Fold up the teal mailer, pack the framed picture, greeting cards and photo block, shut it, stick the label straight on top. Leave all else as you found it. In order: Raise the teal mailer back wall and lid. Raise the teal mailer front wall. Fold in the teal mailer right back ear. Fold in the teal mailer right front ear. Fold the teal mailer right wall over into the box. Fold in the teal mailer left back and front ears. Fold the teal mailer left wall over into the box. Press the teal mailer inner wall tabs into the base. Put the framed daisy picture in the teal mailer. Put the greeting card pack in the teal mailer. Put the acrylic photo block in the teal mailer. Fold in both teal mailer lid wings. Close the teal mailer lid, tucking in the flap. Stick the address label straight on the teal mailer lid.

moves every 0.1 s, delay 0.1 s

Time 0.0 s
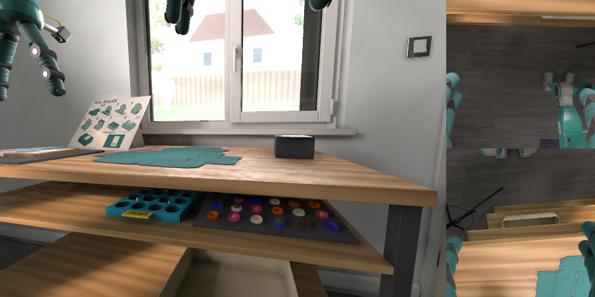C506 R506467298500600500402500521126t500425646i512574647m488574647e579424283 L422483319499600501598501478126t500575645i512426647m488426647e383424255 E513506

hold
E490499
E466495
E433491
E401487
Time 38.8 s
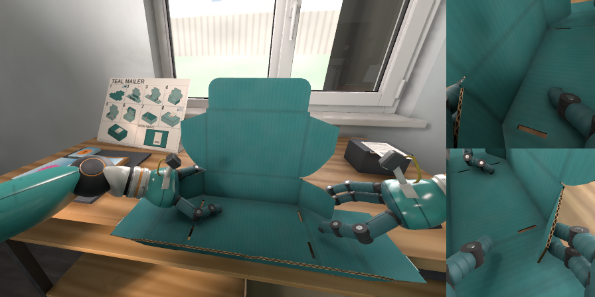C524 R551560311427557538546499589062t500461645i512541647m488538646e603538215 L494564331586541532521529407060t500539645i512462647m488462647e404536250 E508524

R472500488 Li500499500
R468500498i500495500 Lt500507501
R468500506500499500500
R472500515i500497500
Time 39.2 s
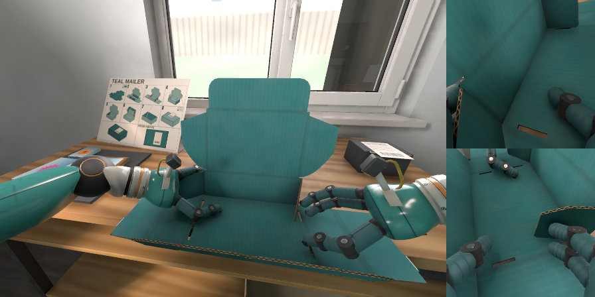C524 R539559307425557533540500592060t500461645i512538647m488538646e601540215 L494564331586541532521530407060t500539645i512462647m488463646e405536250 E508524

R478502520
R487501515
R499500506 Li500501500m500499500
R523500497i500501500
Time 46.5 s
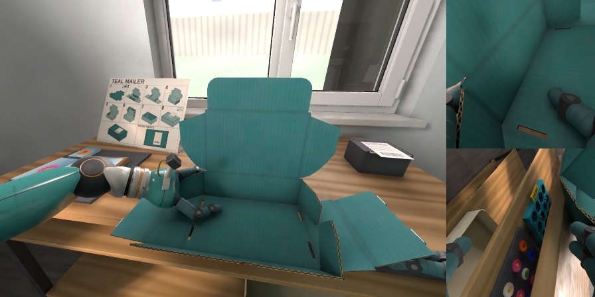C524 R572577285427547548474414545109t500436645i512562647m488563647e603540183 L494565331586540532521529407052t500538644i512467647m488472646e405536250 E508524

R471470504476525520500i500503499e488506490
R469474504475529522500i500504499e479511488
R468475504477529521500i500504499
R465479505490521513500i500504499
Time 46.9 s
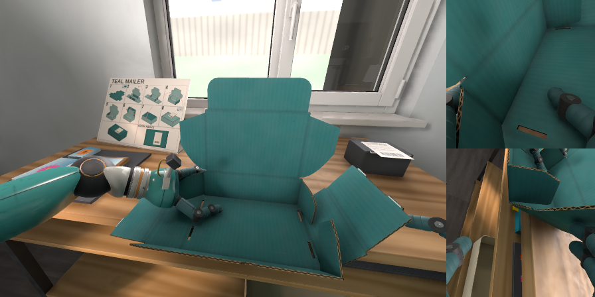C524 R560559286430546554516436575109t500436645i512561647m488563647e600541180 L494565331586540532521529407052t500539644i512467647m488472647e405536250 E508524

R463485506503512505500
R464490507509509502500
R469494511507509503500
R481494525496504501500e480513530
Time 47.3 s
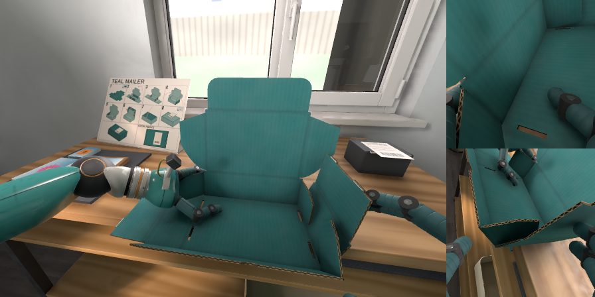C524 R546552289439539568542443570111t500436645i512565646m488563647e587547176 L494565331586540532521529407052t500539644i512467647m488472647e405536250 E508524

R491492538485498498500i500499500
R489495534480495490500i500499501
R482500521478493483500
R479504513477493479500t500502501i500498501
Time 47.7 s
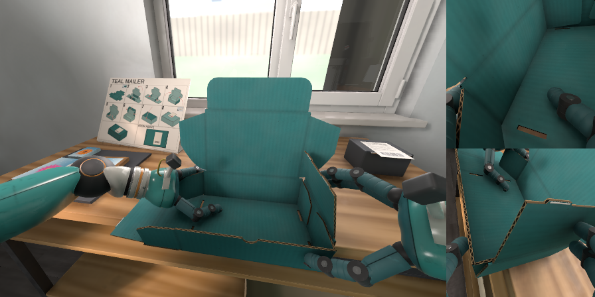C524 R538549300441552562540452578112t500435645i512565646m488563647e585550197 L494565331586541532521529407052t500538644i512467647m488472647e404536250 E508524

R480507512475494478500
R485509511474496478500
R490510507476494478500t500503501e495471566
R502508494486481481500m500497501e523465544
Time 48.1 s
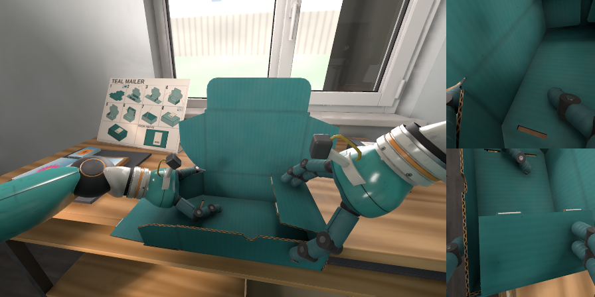C524 R531552305458584534521473594113t500434645i512563647m488566646e585543229 L494565331586540532521529407052t500538644i512467647m488472647e405536250 E508524

R514506480497467486500m500495502e549462521
R520506474501460489500t500500499m500493502e547468506
R519506478501459490500t500499500m500491502
R518505493502458490500m500490502
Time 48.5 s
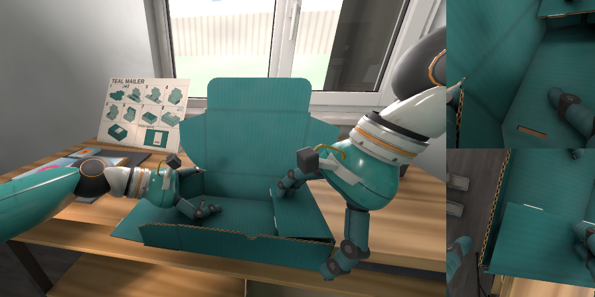C524 R534554298471595514477479595112t500437646i512563647m488569645e599529241 L494565331586541532521529407052t500538644i512467647m488472647e404536250 E508524

R518506507502458490500t500499500m500490502
R516506516502458490500m500490503
R513507520502459490500
R511507524502458489500m500493502
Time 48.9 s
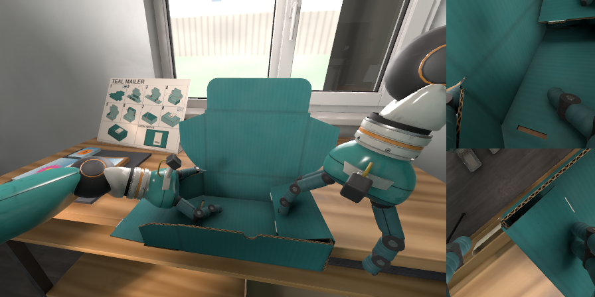C524 R541556299481598504424482563111t500436646i512563647m488563646e604519246 L494565331586540532521529407052t500538644i512467647m488472647e405537250 E508524

R508507525502461490500
R505505517502476493500
R502503506501492497500m500498500
Rm500499500
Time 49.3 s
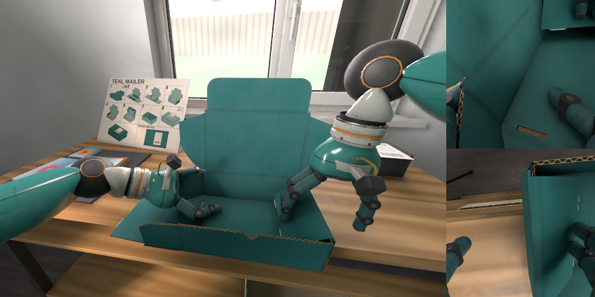C524 R545558308493600501402492516109t500436646i512563647m488559648e602511255 L494565331586540532521529407052t500538644i512467647m488472647e405537250 E508524

R501501501
Rt500507500i500492500m500501499
Rt500521503i500481502
Rt500524503i500481502m500489501
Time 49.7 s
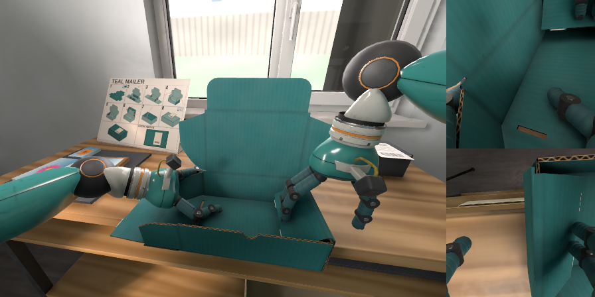C524 R545558308493600502401493515107t500437646i512562647m488560647e602511255 L494565331586540532521529407052t500538644i512467647m488472647e405537250 E508524

Rt500521502i500481502m500484502
Rt500514500i500481501
Rt500509498i500481500m500491500
Rt500506498i500482499m500492500
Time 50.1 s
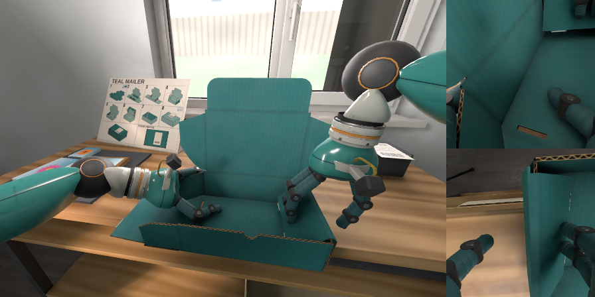C524 R545558308493600502401493515070t500462648i512549648m488549648e602511255 L494565331586540532521529407052t500538644i512467647m488472647e405537250 E508524

Rt500505498i500482499m500492500
Ri500482498
Ri500483498
hold
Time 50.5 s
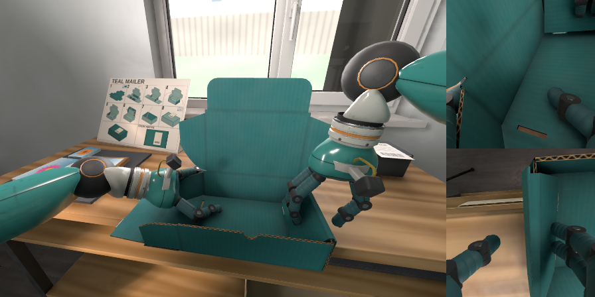C524 R545558308493600502401493515054t500469646i512539649m488541648e602511255 L494565331586540532521529407052t500538644i512467647m488472647e405537250 E508524

Ri500489498
Ri500493498
Ri500496498
R501501500i500499498
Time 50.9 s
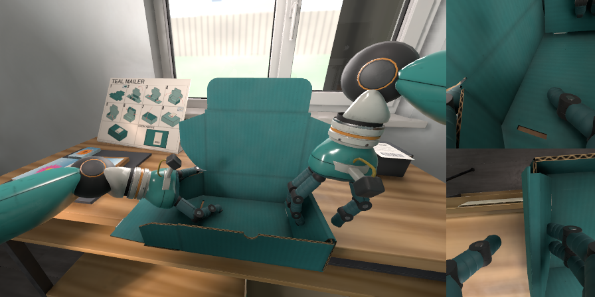C524 R545558308493600502401493515051t500470646i512536648m488540648e602511255 L494565331586540532521529407052t500538644i512467647m488472647e405537249 E508524

R499504501499499498500i500500498
R496508502499499496500i500499498
R494511503499500495500i500497498m500496500
R493512502499500496500i500496499m500493499
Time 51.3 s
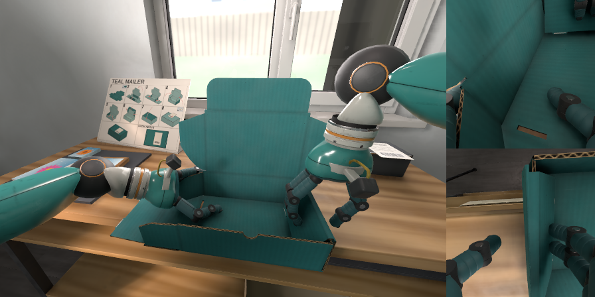C524 R544559308495600501401495515052t500470646i512538646m488540648e600511256 L494565331586540532521529407052t500538644i512467647m488472647e405537250 E508524

R496507502500500497500i500495501m500491499
R499503501i500495502m500492499
Ri500496503
Ri500498503
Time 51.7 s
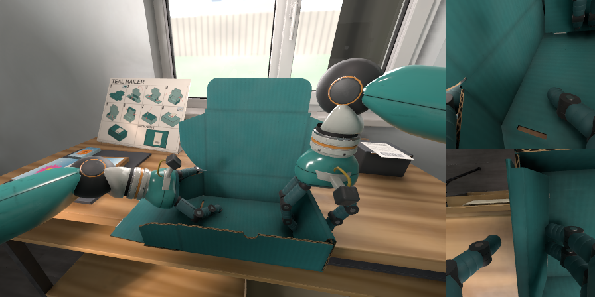C524 R542563309500600500401500515047t500470646i512534646m488534647e597512258 L494565331586540532521529407052t500538644i512467647m488472647e405537250 E508524

Ri500502502
Rt500513501i500501500m500502499
Rt500516499i500486498m500488499
Rt500516498i500486499m500488500
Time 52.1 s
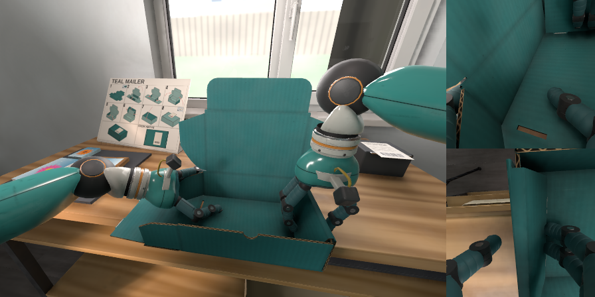C524 R542563309500600501401500515045t500472646i512534648m488533647e597512258 L494565331586540532521529407052t500538644i512467647m488472647e405537250 E508524

Rt500517496
hold
Rt500509498
Rt500514496i500493499
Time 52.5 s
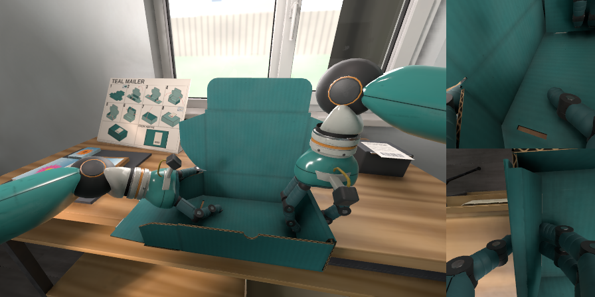C524 R542563309500600501401500515021t500490645i512528649m488528648e597512258 L495565331586540532521529407052t500538644i512467647m488472647e405537250 E508524

Rt500517494
hold
Rt500505497
Rt500507495
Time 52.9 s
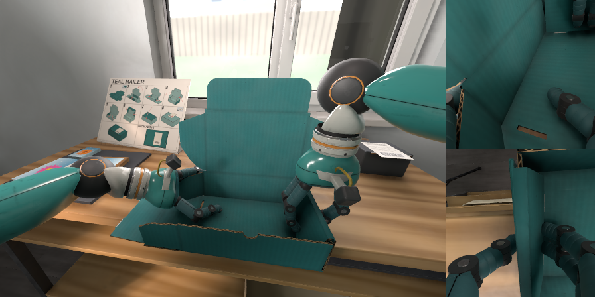C524 R543563309500600501401500515020t500493645i512530649m488530649e597512258 L494565331586540532521529407052t500538644i512467647m488472647e405537250 E508524

Rt500509493
Rt500512491
Rt500507497i500485495m500488496
R501500500t500515493i500478492m500481493
R502499500t500523488i500473490m500475491
R502498500t500524487m500478493
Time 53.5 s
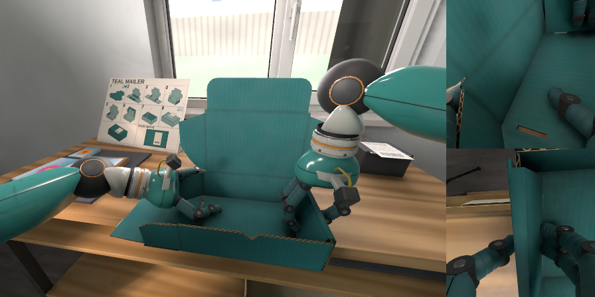C524 R542563309500600501401500515019t500491644i512527648m488527647e597512258 L494565331586540532521529407052t500538644i512467647m488472647e405537250 E508524

R500496501i500479493
R498496501i500486495m500488496
R498496501
hold
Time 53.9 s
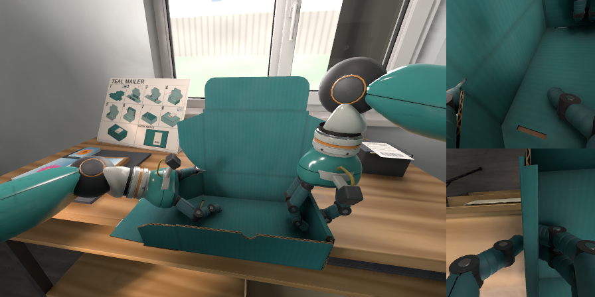C524 R543562309501600500401500515004t500497642i512518645m488518645e598512258 L494565331586540532521529407052t500538644i512467647m488472647e405536250 E508524

hold
hold
R498502501
R498505501
R498506501
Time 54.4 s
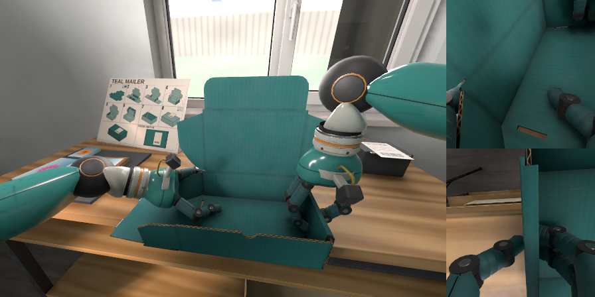C524 R543562309501600500401501515004t500497642i512518645m488518645e598512258 L494565331586540532521529407052t500538644i512467647m488472647e405536250 E508524

R498506501
hold
R498505500
hold
